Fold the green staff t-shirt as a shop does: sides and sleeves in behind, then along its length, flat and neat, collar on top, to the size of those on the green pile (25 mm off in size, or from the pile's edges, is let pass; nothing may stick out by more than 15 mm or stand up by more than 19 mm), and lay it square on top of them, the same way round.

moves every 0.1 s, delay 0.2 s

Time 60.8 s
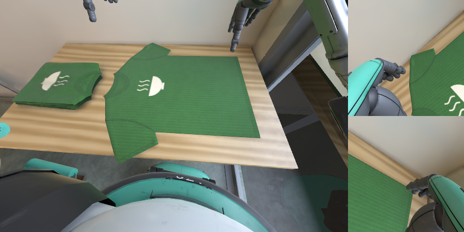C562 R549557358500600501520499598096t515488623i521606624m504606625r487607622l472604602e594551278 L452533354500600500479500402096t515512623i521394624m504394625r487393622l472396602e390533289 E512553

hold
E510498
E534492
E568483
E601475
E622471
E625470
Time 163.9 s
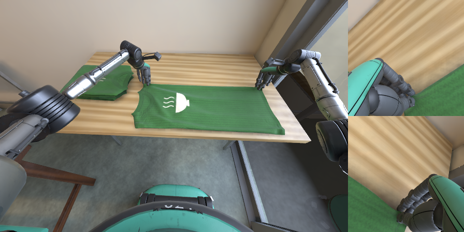C554 R617608379500600490504510599000t515539625i522553626m504553626r487547622l472549609e598560278 L463608388499599483495483402000t515461625i521448626m504451626r488453621l472451609e422556296 E503546

R500497497 L500497497
R500494494 L499494494
R500492492 L499492492501500500500
R500492492 L499492491
R500491491 L500491491501500500500
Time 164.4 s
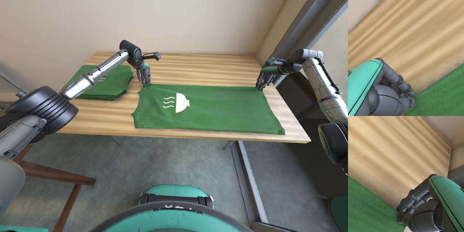C554 R617606377500600490504510599000t515539625i522553626m504553626r487547622l472549609e600561276 L463607386499599484495484401000t515461625i521448626m504451626r488453621l472451609e420556295 E503546

R500491490501500500500 L500490490501500500500
R500490489 L500489489501500500500e486496495
R500489488 L499488488502500500500
R499488487 L499488488
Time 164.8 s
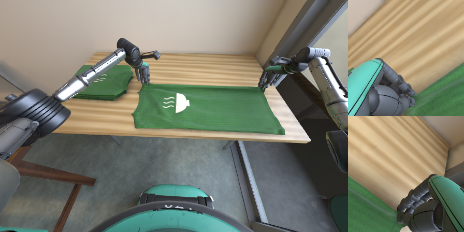C554 R617602373500600491504509600000t515539625i522553626m504553626r487547622l472549609e604563271 L463603382499599485495485401000t515461625i521448626m504451626r488453621l472451609e415556293 E503546

R499487486501500500500 L499488487501500500500
R499487486 L500487486501500500500
R500486485501500500500e513497484 L499486485502500500500
R499486485501500500500 L499486484
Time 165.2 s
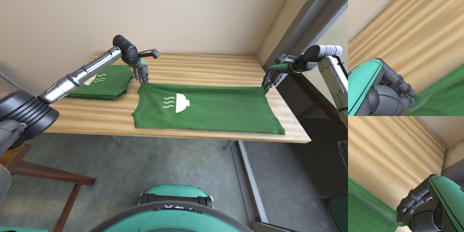C554 R616597368500600493504507600000t515539625i522553626m504553626r487547622l472549609e608564265 L463598377499599488495488401000t515461625i521448626m504451626r488453621l472451609e409555291 E503546

R499486484 L499486484501500500500
R499485484501500501500 L499485484501500500500
R500485483502500501500 L499485484502500500500
R500484483 L500484483
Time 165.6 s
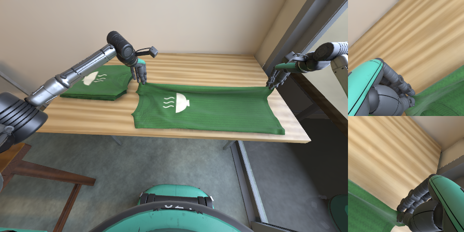C554 R616592362500600494504506600000t515539625i522553626m504553626r487547622l472549609e613563259 L462592370499600490495490401000t515461625i521448626m504451626r488453621l472451609e404554288 E503546

R500484482501500500500 L499484482501500500500
R499483482501500500500 L499483482501500499500
R499483482 L499483481501500500500
R499482482501500500500 L500482481501500500500
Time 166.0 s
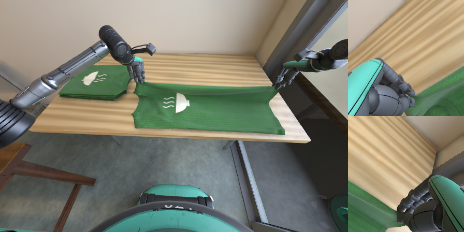C554 R616585354500600497504503600000t515539625i522553626m504553626r487547622l472549609e618561251 L462586363500600493496493400000t515461625i521448626m504451626r488453621l472451609e399553284 E503546

R499483481 L499482482502500500500
R500483481501500500500 L499483482
R500482481 L499483481501500500500
R499482481501500500500 L499482481501500500500
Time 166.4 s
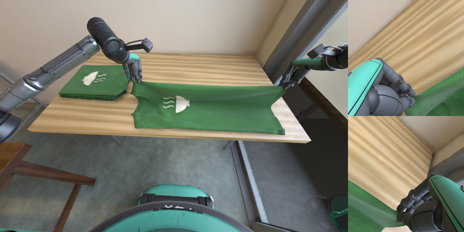C554 R615578347500600498504502600000t515539625i522553626m504553626r487547622l472549609e622557244 L462579356500600495496495400000t515461625i521448626m504451626r488453621l472451609e395551281 E503546

R499483481 L499482480501500500500
R500483481 L499482481501500500500e491491493
R499482481 L500483481501500500500e492490494
R499482481 L499483481
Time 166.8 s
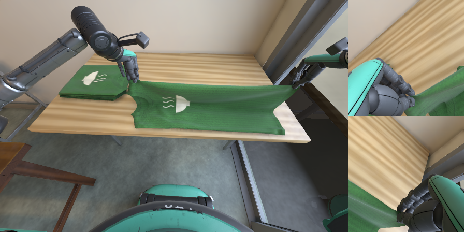C554 R615571339501600499505500600000t515539625i522553626m504553626r487547622l472549609e625552237 L461572348500600498496498400000t515461625i521448626m504451626r488453621l472451609e392549279 E503546

R499484481500500500500 L499484481500500500500
R500484482 L499484482
R500485482 L499484482
R499485482 L499485482
